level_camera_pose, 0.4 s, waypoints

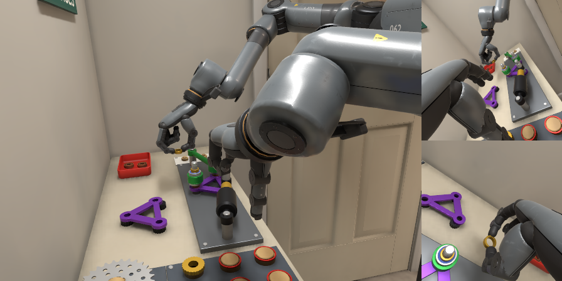R -104 286 780, 2 99 -12, -98 0 -21, 7, tips 17 29 108, 25 61 109, 6 45 65, -13 42 57. L 32 213 439, -12 94 31, 35 33 -87, 96, tips 17 13 122, 29 -106 123, 6 -108 124, -13 -40 67. Base. Camera 395, -2 31 95, 100 5 0
R474571445502599488402500479007t500500500i500500500m500500500r500500500 L508553360488594531535533413096t500500500i500500500m500500500r500500500 B500500500

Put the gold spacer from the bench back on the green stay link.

R497572450503599488402500479000t501503499i500496498m500500502r500500502 L509553360488594531535533413096i500501500
